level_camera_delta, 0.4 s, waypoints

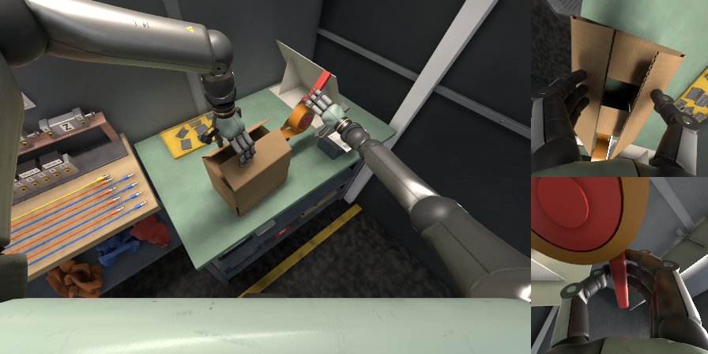R 183 494 709, -58 -13 80, -48 -74 -47, 15, tips 0 -18 144, 23 15 146, 0 15 146, -23 16 147. L -104 504 449, 2 100 -3, -80 4 60, 93, tips 0 56 145, 23 -54 147, 0 -54 147, -23 -55 147. Base. Head 0 55. Camera 750, 0 82 57, 100 0 0

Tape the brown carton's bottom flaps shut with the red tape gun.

R488515488500500500485t500533481i500481492m500481491r500481492 L500540498501500500501t500500500i500500500m500500500r500500500 B500500500 E501502
